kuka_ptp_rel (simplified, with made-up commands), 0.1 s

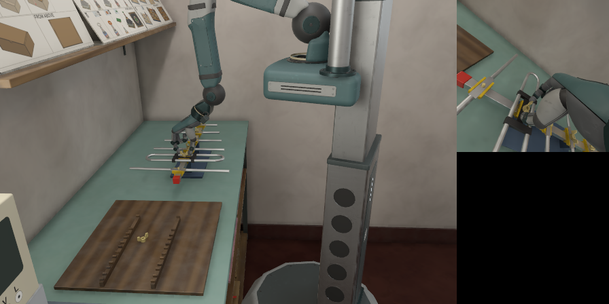R joints -14 60 127 -45 1, 466 115 109, 1 2 -100, 98 22 1, 16, tips 16 26 124, 15 68 125, 7 45 63. Torso joints 792. Base. Camera -257 1147 623, 43 -82 -39, -89 -46 -3

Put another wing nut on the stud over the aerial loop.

GRIP(0.6)
